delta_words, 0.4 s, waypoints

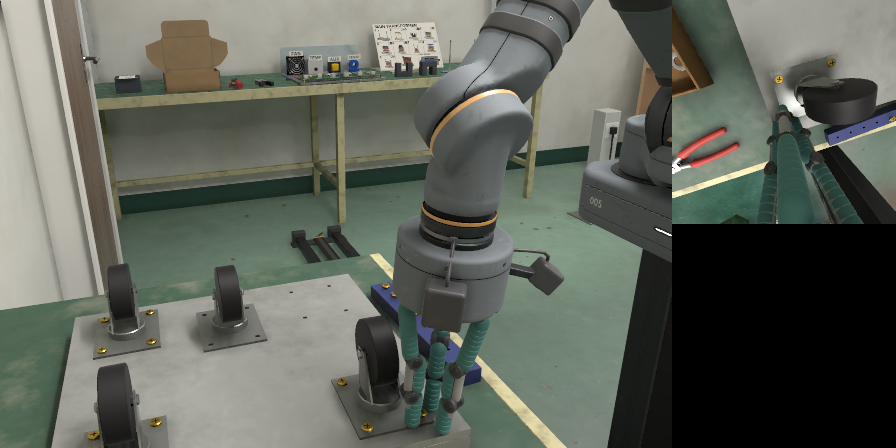R 86 390 487, -7 100 7, -71 -10 70, 19. Base. Camera 1215, -1 36 93, 100 2 0

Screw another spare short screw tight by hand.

R right 2 away 9 ccw 53 B500500500
